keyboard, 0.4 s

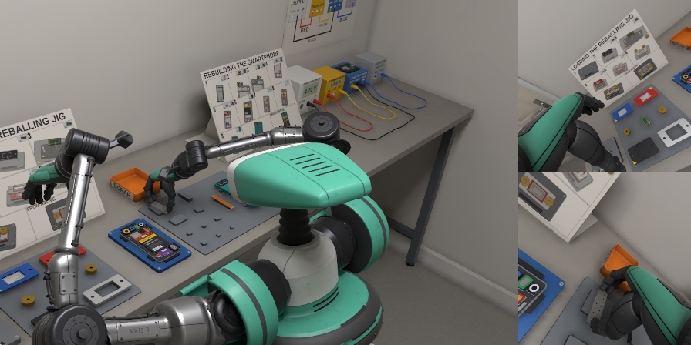R -151 1034 1547, 0 100 1, -79 0 61, 49, tips 15 14 124, 24 77 125, 7 79 125, -10 40 61, -21 39 55. L -304 774 1100, 0 100 0, 76 0 -65, 96, tips 15 12 123, 21 -106 124, 4 -106 125, -13 -107 122, -28 -104 102. Base. Camera 1055, 6 50 86, 99 -12 0

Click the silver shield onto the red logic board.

R> r9 x15 ring 0 0 -2 little -1 0 -1
